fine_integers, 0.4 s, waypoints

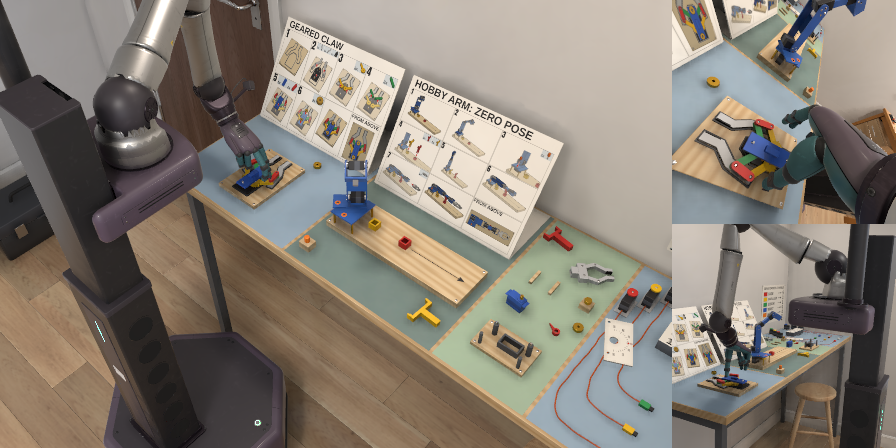R 392 73 70, 0 0 -100, -4 -100 0, 93, tips 15 -7 124, 24 100 126, 6 101 125, -10 40 66, -21 39 60. Base. Camera -442 -1038 1248, 50 49 -72, 68 -74 -3
39207,7293,6976,31383,-555,-18,9267,1542,-702,12439,2355,10008,12599,596,10121,12542,-987,4007,6602,-2099,3873,5974,0,0,0

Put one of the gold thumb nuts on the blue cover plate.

43657,4746,8688,30791,6287,97,5774,1549,1224,12471,2357,8122,12558,593,8151,12556,-994,4008,6582,-2073,3866,5973,1,0,0
